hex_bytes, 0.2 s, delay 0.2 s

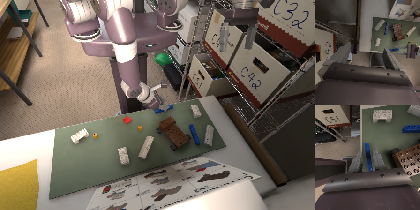R 59 588 468, 59 76 27, 40 0 -91, 33. L 307 317 534, 10 91 -41, -98 1 -20, 94. Base. Camera 645, 4 79 62, 100 -5 0

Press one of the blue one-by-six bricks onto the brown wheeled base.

800800800800800800A4E800800800800800800000800800800
